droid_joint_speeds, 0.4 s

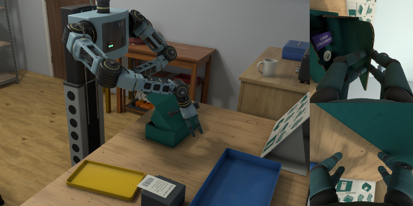R joints 67 23 -87 68 75 -52 -80, 594 -52 84, 26 33 -91, -59 80 12, 75, tips 18 -48 131, 19 43 131, -19 48 131, -19 -48 131. L joints 43 28 -109 121 -52 -92 -81, 387 2 186, 97 -21 -10, 10 1 99, 0, tips 18 17 129, 19 4 128, -19 6 125, -19 18 130. Torso joints 724. Base. Camera 1059 -1290 798, -44 80 -42, 87 49 3

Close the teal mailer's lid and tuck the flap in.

[0.00, 0.00, 0.00, -0.01, 0.00, 0.00, 0.00, 0.22, 0.000, 0.000, 0.000, 0.000, 0.013, -0.002, 0.000, 0.000, 0.000, 0.000, 0.000, 0.000, -0.06, -0.08, -0.05, -0.44, -0.20, 0.11, 0.31, 1.00, 0.000, 0.000, 0.000, 0.000, -0.002, 0.004, 0.000, 0.005, -0.005, 0.000, 0.000, 0.000, -0.001, 0.000, 0.000, 0.000]
